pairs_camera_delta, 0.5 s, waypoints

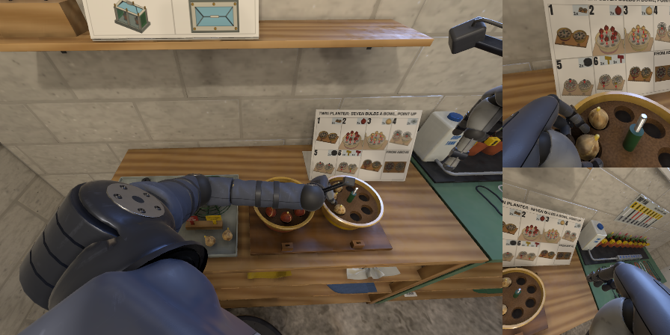R 364 -38 355, 0 68 73, 68 -54 50, 96, tips 15 -12 123, 21 106 124, 4 106 125, -13 107 122, -28 104 102. L 288 99 717, 62 53 59, 2 73 -68, 23, tips 15 -20 124, 15 -73 125, 6 -44 66, -10 -41 57, -22 -41 52. Base. Head 43 47. Camera 698, 0 -68 -74

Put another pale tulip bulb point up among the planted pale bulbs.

L: position x=+0 y=-1 z=-1 rotation rx=+0.0 ry=-4.3 rz=+4.0 grip=+1 thumb thumb_x=+0 thumb_y=+0 thumb_z=+0 index index_x=+0 index_y=-1 index_z=+0 middle middle_x=+0 middle_y=+0 middle_z=+7 ring ring_x=+0 ring_y=+1 ring_z=+6 little little_x=+1 little_y=+2 little_z=+7 | base forward=+0 left=+0 turn_left=+0.1 | head pan=-0.2 tilt=+0.0
